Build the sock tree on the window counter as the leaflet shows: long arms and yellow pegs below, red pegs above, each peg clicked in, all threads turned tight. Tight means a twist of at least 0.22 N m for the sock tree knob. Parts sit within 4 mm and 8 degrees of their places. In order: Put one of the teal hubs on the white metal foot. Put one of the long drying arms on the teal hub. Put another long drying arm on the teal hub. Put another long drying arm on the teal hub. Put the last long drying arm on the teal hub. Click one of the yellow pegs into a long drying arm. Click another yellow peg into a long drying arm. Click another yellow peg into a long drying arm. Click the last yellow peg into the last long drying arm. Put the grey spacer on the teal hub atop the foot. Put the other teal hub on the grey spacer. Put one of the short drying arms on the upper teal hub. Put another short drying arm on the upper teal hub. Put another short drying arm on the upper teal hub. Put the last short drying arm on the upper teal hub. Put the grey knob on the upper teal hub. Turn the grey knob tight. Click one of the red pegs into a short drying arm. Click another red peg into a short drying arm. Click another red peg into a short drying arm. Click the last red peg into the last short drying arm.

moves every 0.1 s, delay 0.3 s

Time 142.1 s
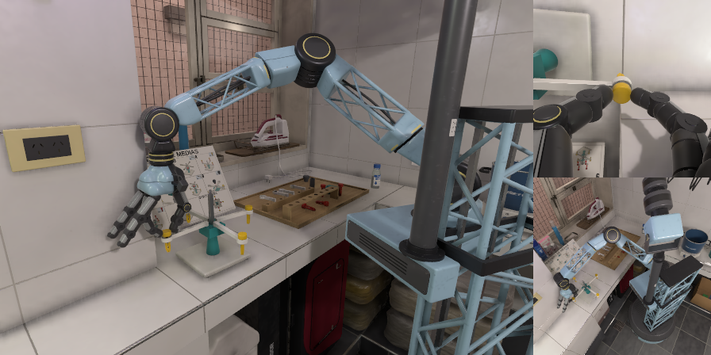C516 R438594442498600499429498429019t500477676i530621661m500519677r470621660e537484489

Ri500492505r500492505
Ri500492505r500492505
Ri500492505r500492505
R500500500i500492505r500492505
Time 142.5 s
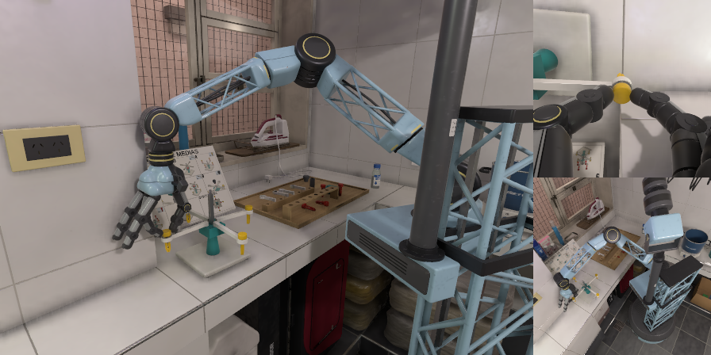C516 R438594442498600499429498429018t500478675i530612668m500519677r470612668e537484489

R500503500501500499500
R500507499502501498500
R499509499502501497500
R499510499503501497500
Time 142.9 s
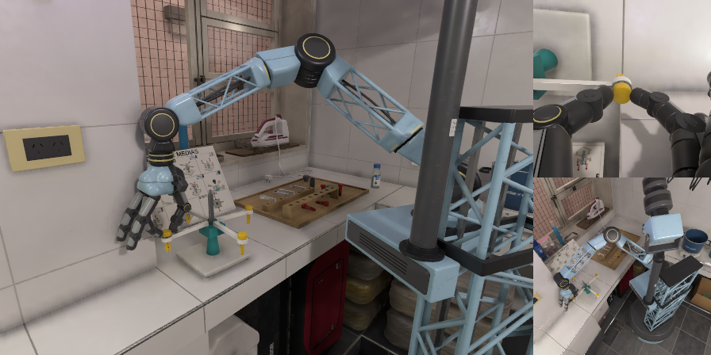C516 R438594442498600499429498429018t500478675i530602673m500519677r470602673e537484489

R499511499503501497500
R499513499502501497500
R500513500
hold
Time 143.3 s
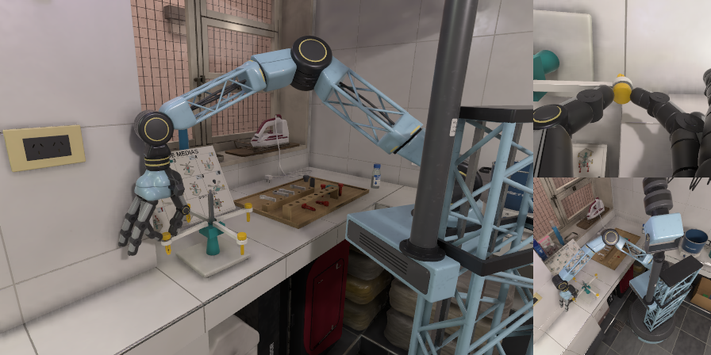C516 R438596441502600503428503430018t500478675i530600675m500519677r470600675e534487486

hold
R500512501
hold
hold
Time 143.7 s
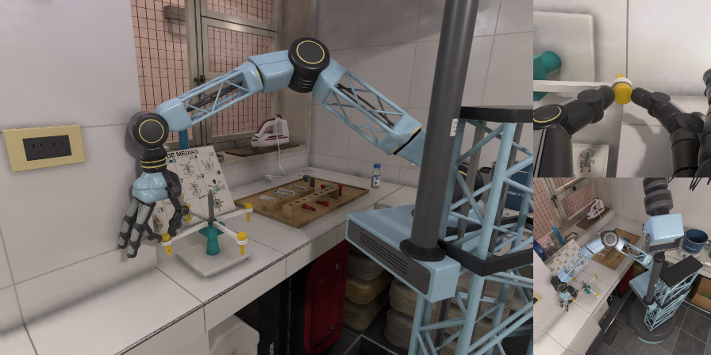C516 R438596441504600505428506431018t500480674i530600675m500520677r470600675e532488484

hold
hold
hold
hold
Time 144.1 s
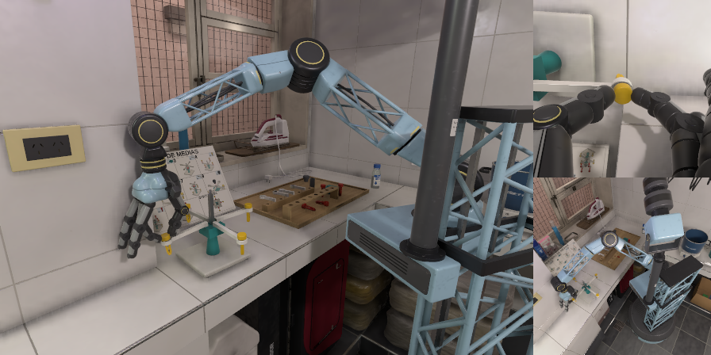C516 R437597441505600505428507431018t500480674i530600675m500520678r470600675e532488484

hold
hold
R501511501
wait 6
R501507501499500501500
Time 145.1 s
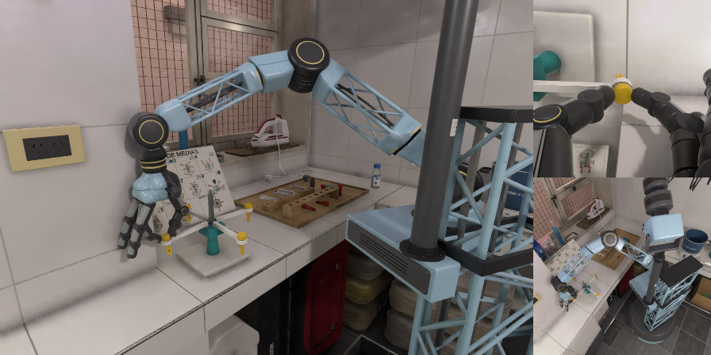C516 R437597441504600504428506431018t500480674i530600675m500520678r470600675e532488484

R501504501498500502500
R502500502497500503500
R502495502496500503500
R502493502496500503500
R502493502497500503500
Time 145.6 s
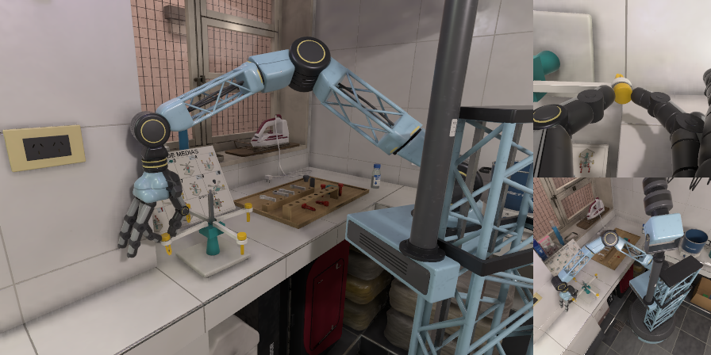C516 R438596441503600503428504431018t500480674i530600675m500520678r470600675e533487485

R501496501
hold
R500499500
hold
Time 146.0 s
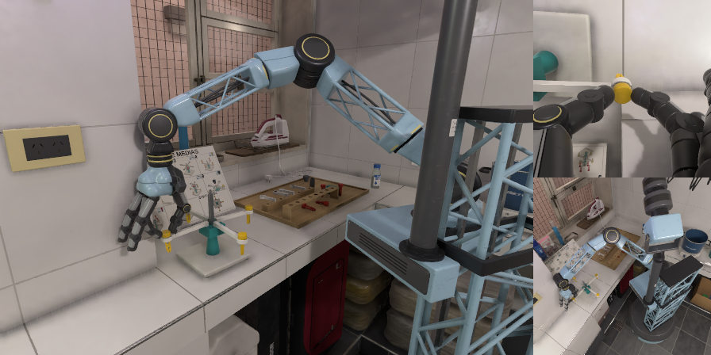C516 R438594442499600499428498431018t500479675i530600675m500520678r470600675e536485488

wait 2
R500502500501500499500t500509497m500485495
R500504499502500498500t500499500m500499500
Rm500501500
Rt500499500
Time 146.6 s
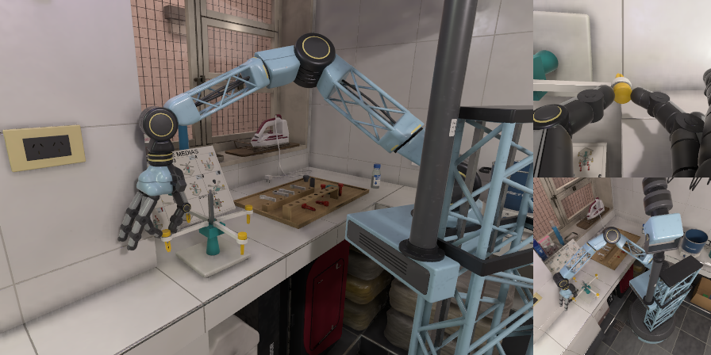C516 R438594442499600499428498431018t500479675i530600675m500520678r470600675e537484488

R501500501t500499500m500500499
R500499500m500500499
R500494500t500494500i500502499m500504499r500502499
R501485500t500491500i500513492m500507499r500513492
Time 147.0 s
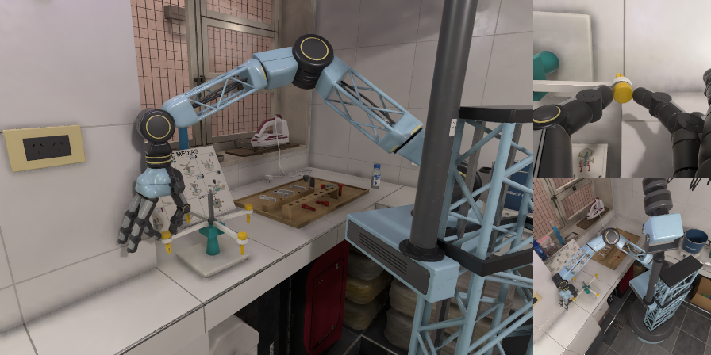C516 R438595442500600500428501431022t500478675i530600675m500523679r470600675e535485487

R501470500t500491500i500518488m500506500r500518488
R500456500t500495501i500518488m500503501r500517488e512487499
R501444502t500499501i500512491r500511491
R504439506i500508493r500508493
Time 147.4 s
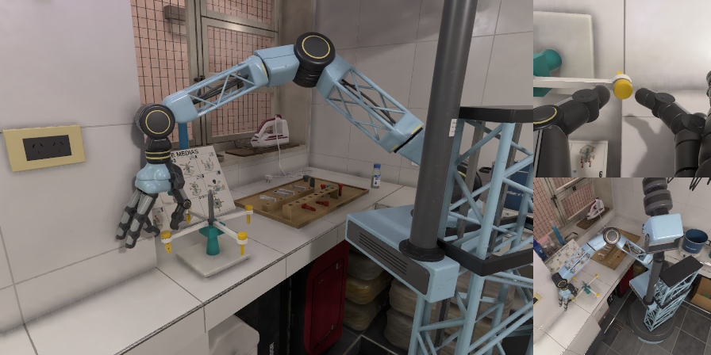C516 R438590442500600500428501431032t500472675i530606671m500527677r470606671e536484487

R514441514i500505495m500499500r500506495
R525450525t500499500m500501500
R534469538i500503498e541475518
R540488544499501500500
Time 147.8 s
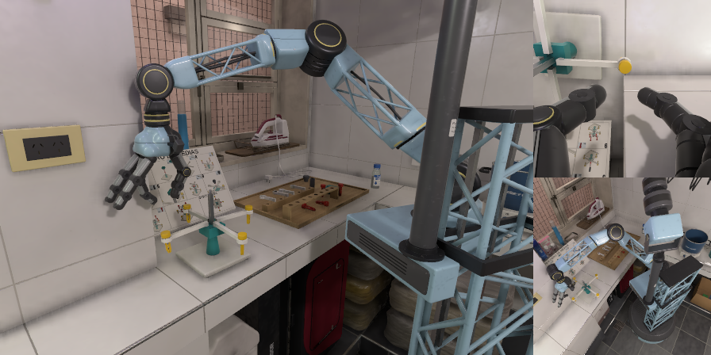C516 R439566443500600500428500431037t500469676i530621660m500529678r470621660e543477486

R542501547
R544505547
R543507546
R542508546e542486513
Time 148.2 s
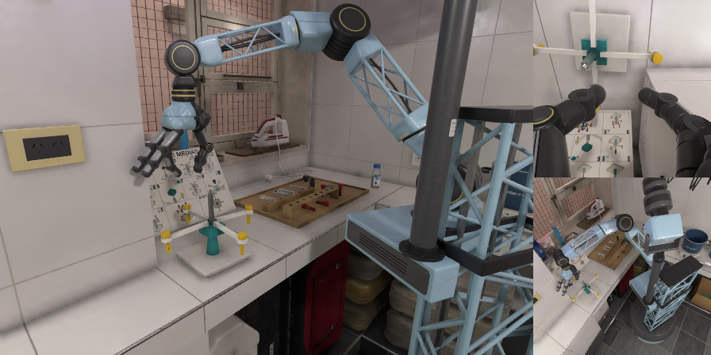C516 R454555459499600500428499431038t500468676i530625656m500530679r470624657e560465492

R541508545499501500500e541488512
R541507545e540488508
R541507545e537486497
R541508546e534485489
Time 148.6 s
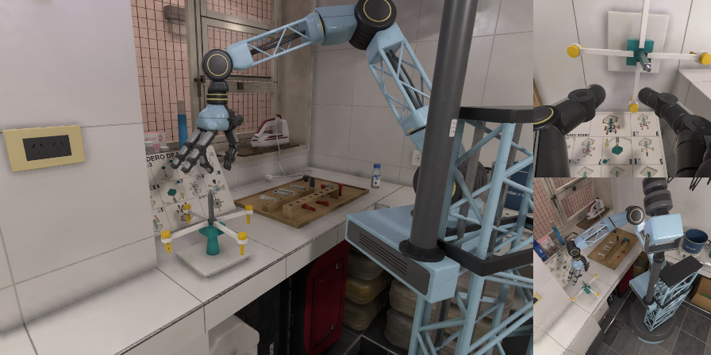C516 R472559479498600499428499431039t500468676i530625657m500530679r470624657e580457497

R541509548
R541510551500501500500
R540511553
R540511552500501500500
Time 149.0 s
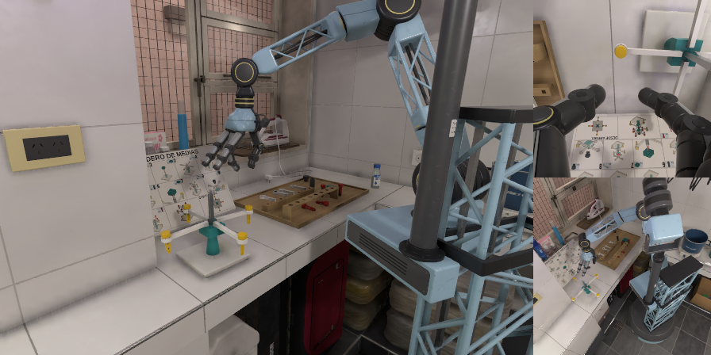C516 R490562498498600499427498431039t500468676i530625657m500530679r470624657e597451497

R538512552
R537513553
R536514555500501500500
R535514555e520509522
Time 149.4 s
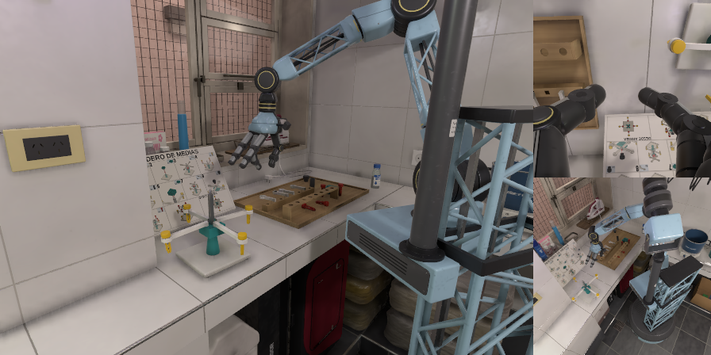C516 R507567520497600498426496432039t500468676i530625657m500530679r470624657e609449498

R535514555500501500500e519511524
R533516556
R531516556500500500500
R530516556500500500500
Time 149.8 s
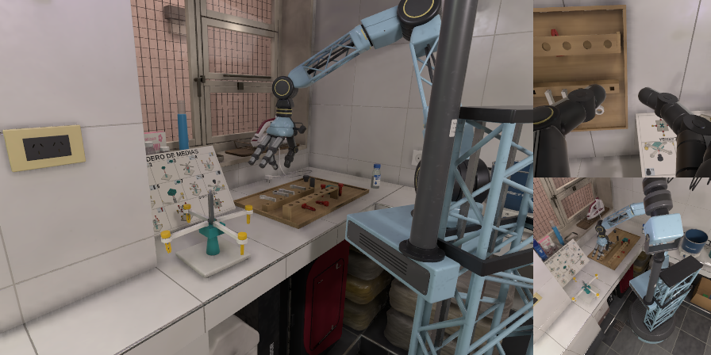C516 R522573544496600497426496433039t500468676i530625657m500530679r470624657e618451505

R530517557
R528517557501501500500
R527518557
R527518558500501500500
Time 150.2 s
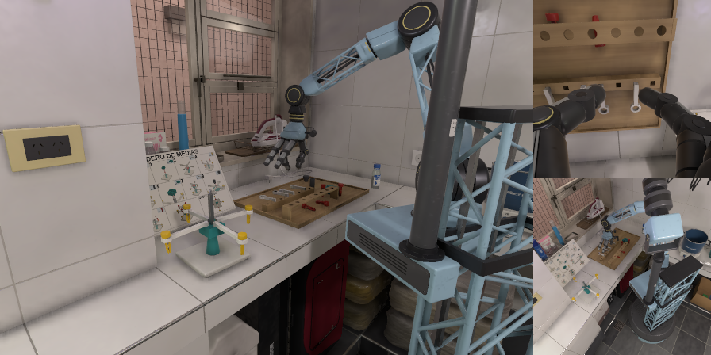C516 R536580568496600496426494433039t500468676i530625657m500530679r470624657e626457516

R527518558
R527518558e513529530
R527518557501501501500
R527518557
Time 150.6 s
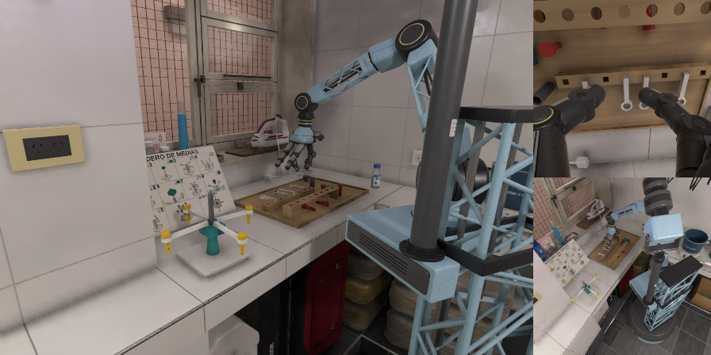C516 R548587593496600495425494434039t500468676i530625657m500530679r470624657e631467529

R524518555
R521519547
R515519535501500500500
R508518519
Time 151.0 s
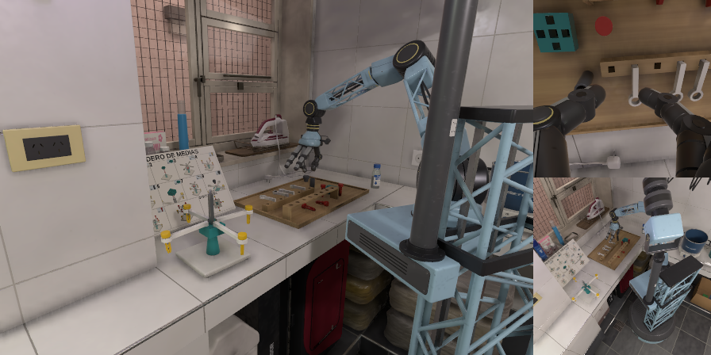C516 R559595618495600495425493435039t500468676i530625657m500530679r470624657e636480542

R502514506
R499506500
hold
hold
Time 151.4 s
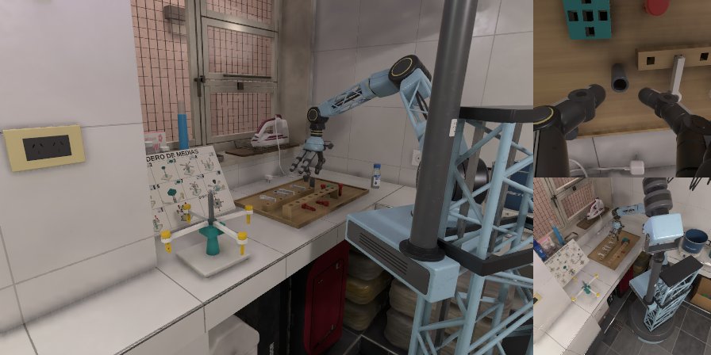C516 R565603630494600495425492435039t500468676i530625657m500530679r470624657e636491550

hold
R500504500
R500509501
R500515501
R500516500t500502500m500497500
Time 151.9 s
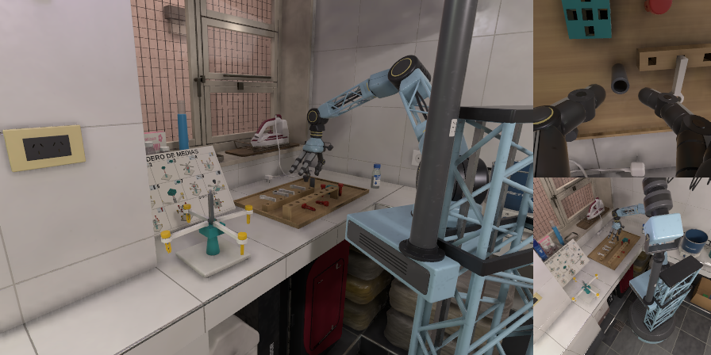C516 R565604630495600496425493435039t500468676i530625657m500530679r470624657e636492551

R501514499t500506500m500494500
R501510500t500509500m500491500
R500505500t500507500m500494500
Rt500505500m500494500
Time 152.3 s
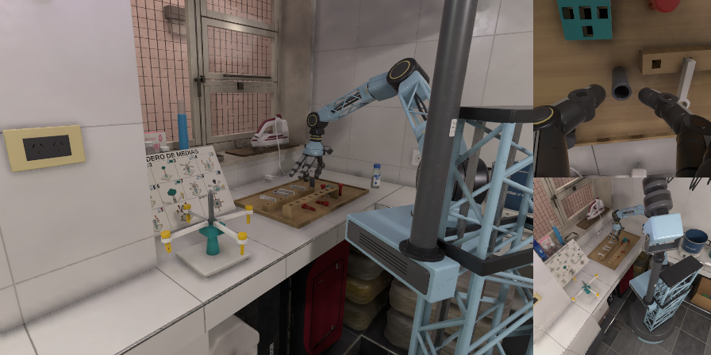C516 R565609631495600496425493435038t500468676i530625657m500530679r470624657e636494552

Rt500501500m500498499
Rt500506498i500498502m500490496r500499501
Rt500511496i500494505m500482493r500495504
R500499500t500515494i500493506m500478491r500492506
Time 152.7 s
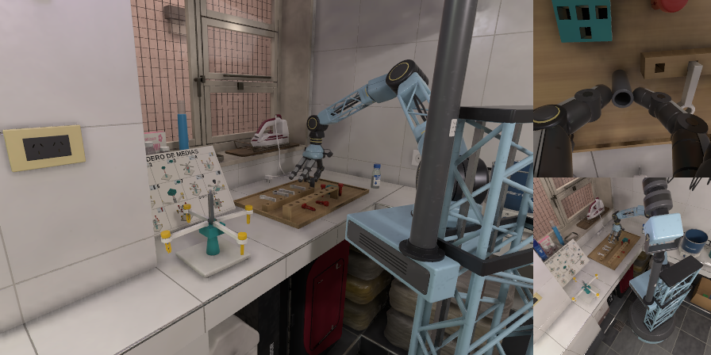C516 R565612631495600496425493435023t500476676i530625657m500522679r470624657e636495553

R500495500i500492506r500492506
R500490500i500492506r500492506
R500482500i500492506r500492505
R500476500i500492505r500492505e503492494
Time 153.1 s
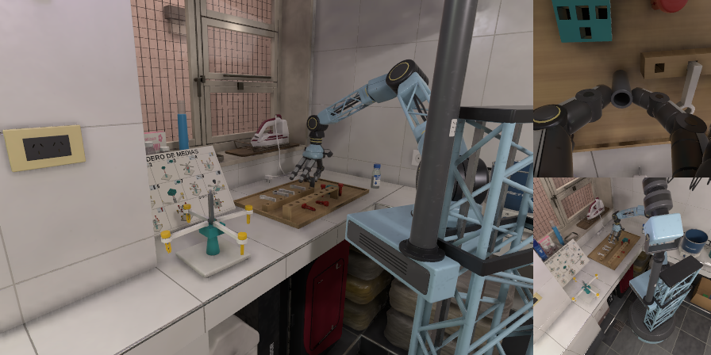C516 R565612631495600496425493435019t500477676i530620661m500519677r470620661e636495553

R500471500i500492505r500492505e503491494
R501471500i500492505r500492505
R500477500i500492505r500492505
R500486500i500492505r500492504
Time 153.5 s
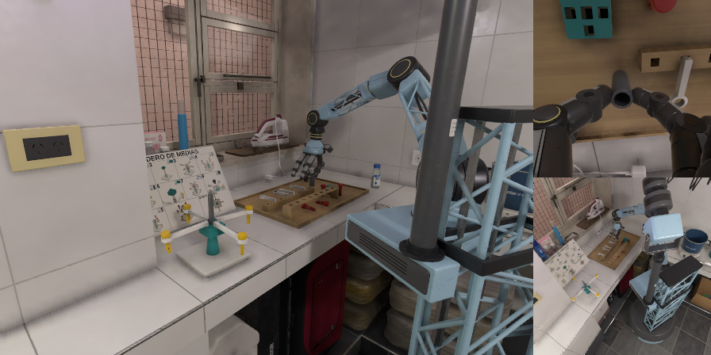C516 R565605631495600496425493435019t500477675i530611668m500519677r470610668e636492551

R500494500i500494503r500492504
R500498500
hold
Ri500498501r500498501
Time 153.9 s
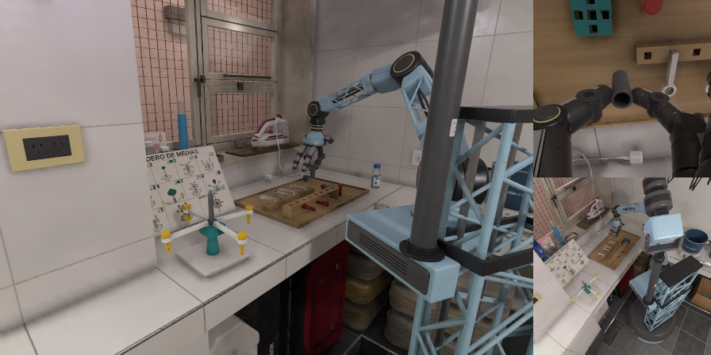C516 R565595631494600496425493435019t500477675i530601674m500519677r470601673e637489548

R500499500
R499494498
R496489494
R489486482
R480484469
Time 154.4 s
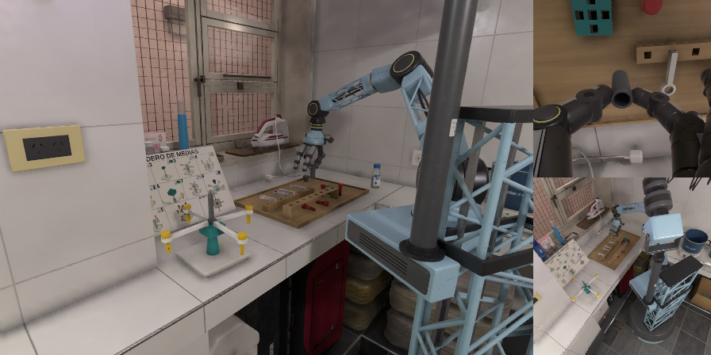C516 R565595631495600496425493435019t500477675i530597676m500519677r470595676e637488548

R473483458
R469481452
R468481450e490476478
R468481449e490478478
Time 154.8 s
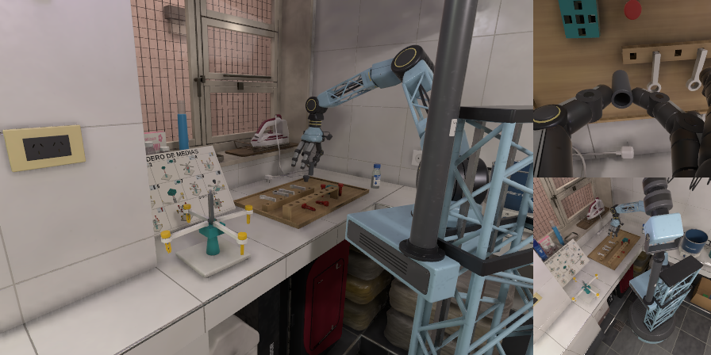C516 R561589623495600496425493435019t500477675i530596676m500519677r470595676e635483544

R468481450e489478478
R467481450e487479478
R467481449e486481478
R468482449
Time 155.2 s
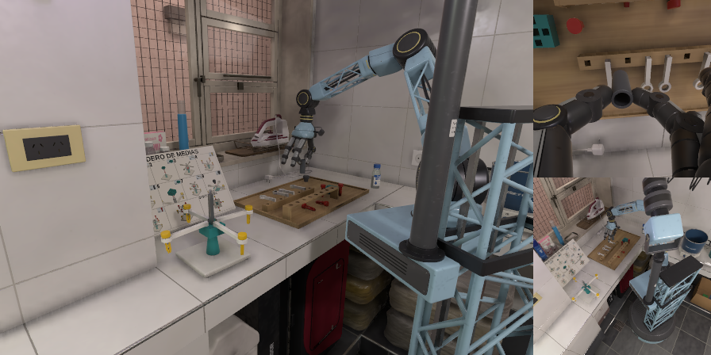C516 R547582602495600496425494435019t500477675i530596676m500519677r470595676e631471533

R468482449
R467483450
R467484449499499500500
R467484449
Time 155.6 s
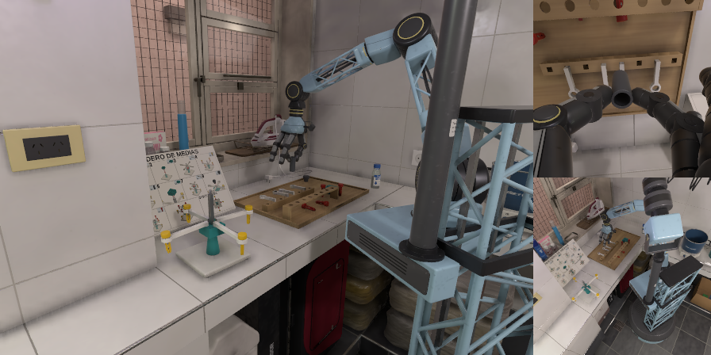C516 R533574580495600496425494435019t500477675i530596676m500519677r470595676e625462523

R467485449
R467486449
R467487448e483494486
R467487448e483495488
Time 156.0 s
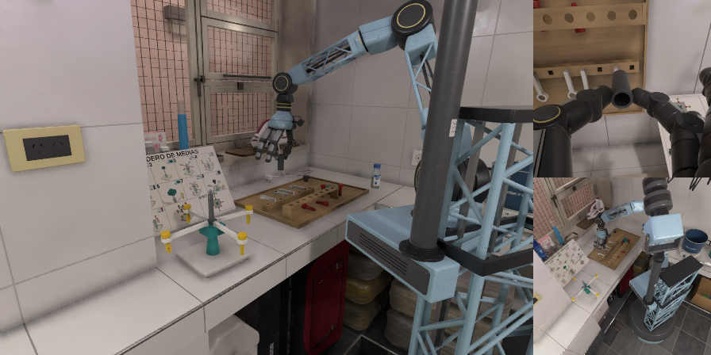C516 R519567559495600496425494434019t500477675i530596676m500519677r470595676e618456513

R467488449500499500500e481496488
R467489448
R466490448
R466490448
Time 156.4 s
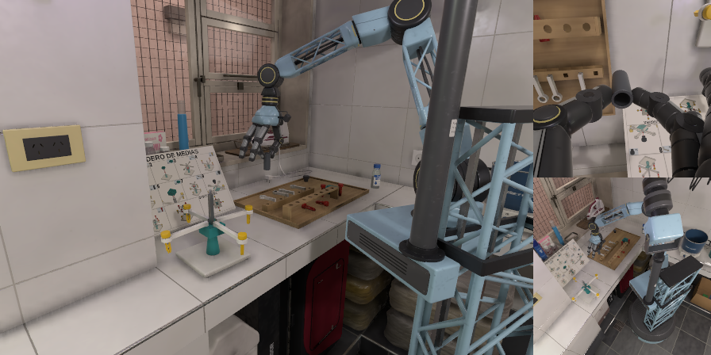C516 R504561536495600496425494434019t500477675i530596676m500519677r470595676e611452506

R467491448
R467491448
R467492448
R466492447
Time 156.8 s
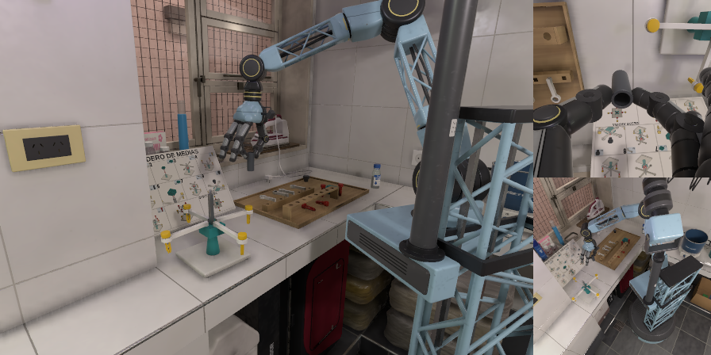C516 R490556514496600497425495434019t500477675i530596676m500519677r470595676e601451501

R466492447500499500500
R467492449e467510495
R471496455
R477501463
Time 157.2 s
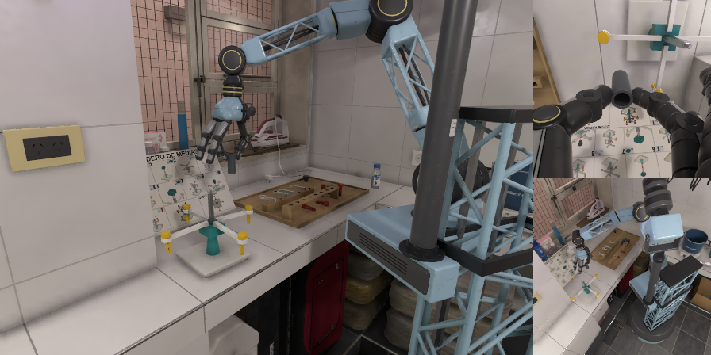C516 R476553491496600496425495434019t500477675i530596676m500519677r470595676e589453496

R487507477499500500500
R495511491
R499508500
hold
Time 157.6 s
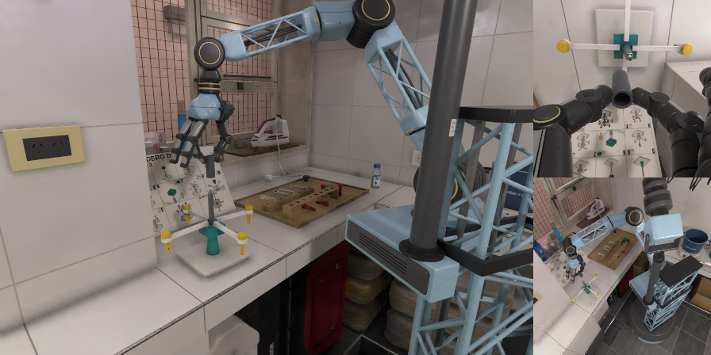C516 R463551472497600497426495433019t500477675i530596676m500519677r470595676e576457494

hold
R501500500
R501501500
R504503496t500514495i500499500m500480493
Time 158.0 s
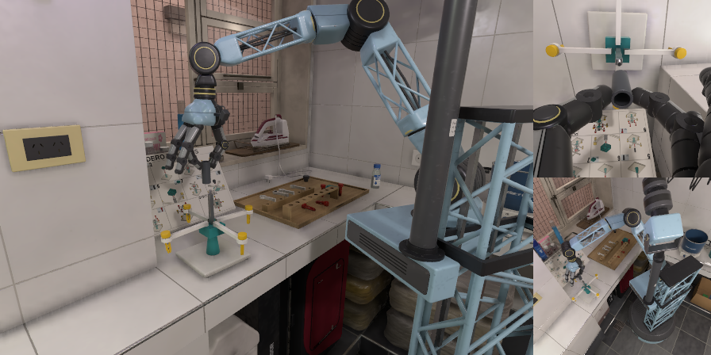C516 R461554469497600496426495433019t500477675i530596676m500519677r470595676e574458494

R508507494
R509511493
R507515495
R503514497
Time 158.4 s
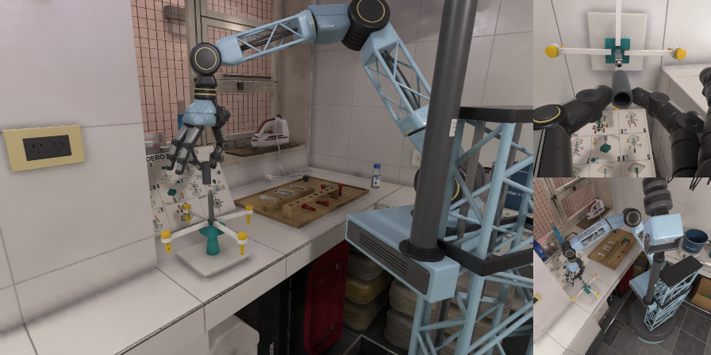C516 R462555469497600496426495433019t500477675i530596676m500519677r470595676e574458494

R501512499
R500508500
R500506501
hold
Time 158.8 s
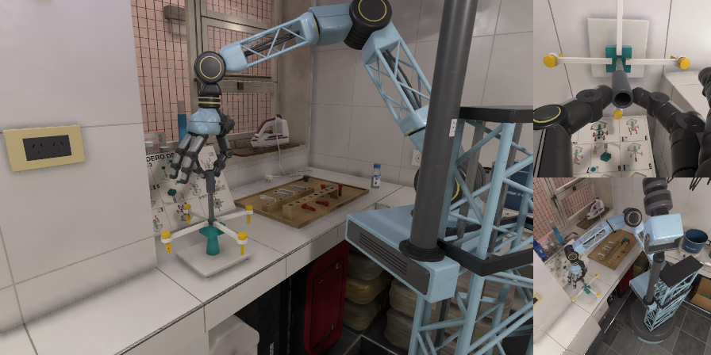C516 R465561467497600496426495433019t500478675i530595676m500520678r470595676e575457493

R501501500
hold
hold
R500505500
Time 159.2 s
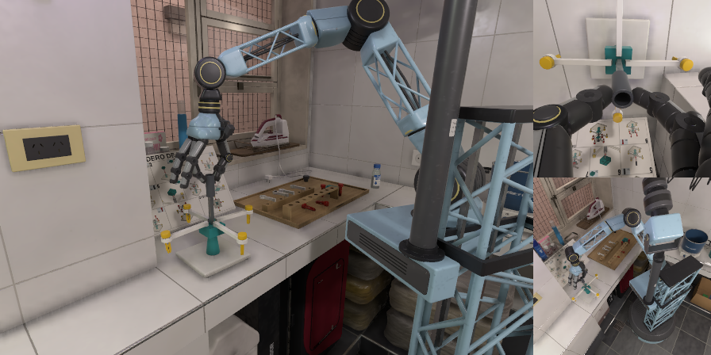C516 R465564467497600496426495433019t500478675i530595676m500520678r470595676e574458494

R500511500
R500518500
R500523500
R501526500
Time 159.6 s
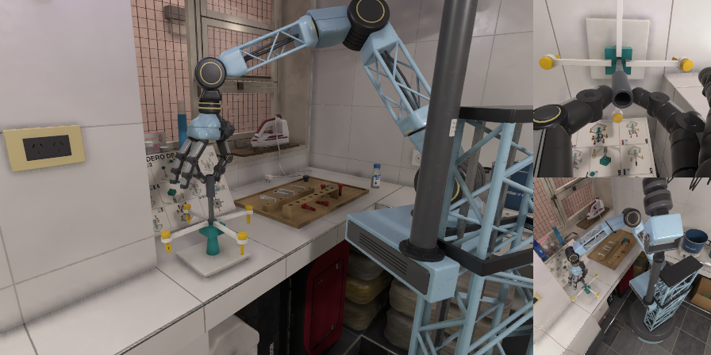C516 R465564467497600496426495433019t500478675i530595676m500520678r470595676e573458494

R501526500
R501523500
R500519500
R500514500
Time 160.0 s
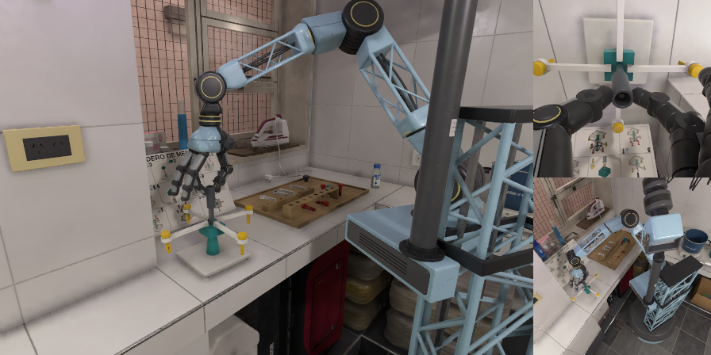C516 R465574467497600496426495433019t500478675i530595676m500520678r470595676e570461495

R500511500
R501509500e498504504
R501507500e498503503
R500504500e499501501
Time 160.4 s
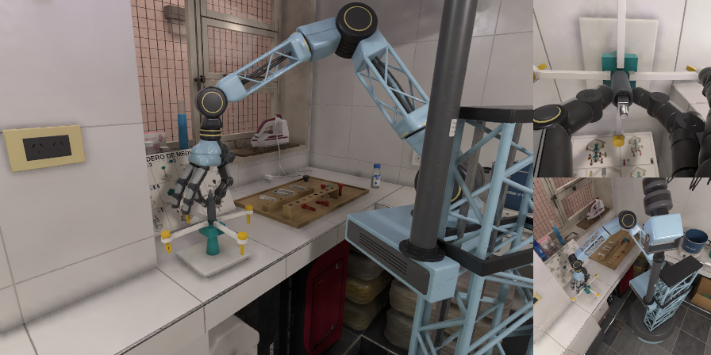C516 R465582467497600496426495433019t500478675i530595676m500520678r470595676e567463497

hold
hold
hold
R501499500t500507498m500489497
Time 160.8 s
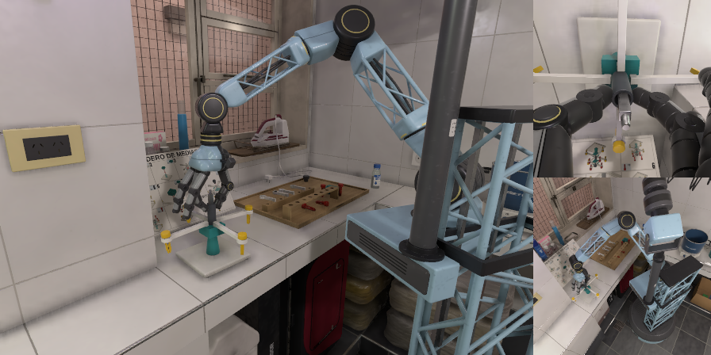C516 R465586467497600496426495433019t500478675i530595676m500520678r470595676e566464498

Rt500499500m500499500
R500499500m500501500
R500499500
Rt500499500
R501498500m500501500
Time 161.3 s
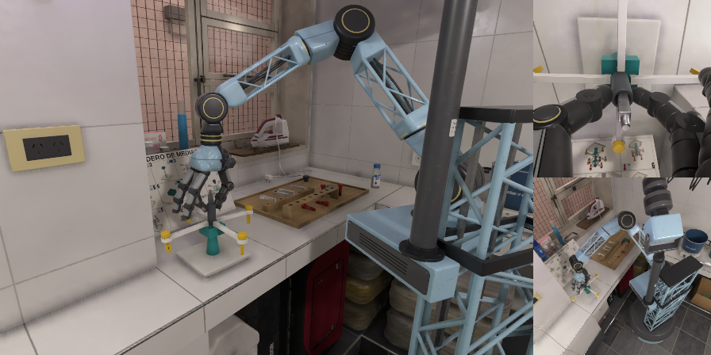C516 R465585467497600496426495433021t500477676i530595676m500521679r470595676e566464498

R500493500t500495500i500502499m500505500r500502499
R500485500t500492500i500515492m500509499r500515492
R502471503500502500500t500493500i500520489m500507499r500517491
R507460508500505500500t500499500i500519488m500500499r500516490
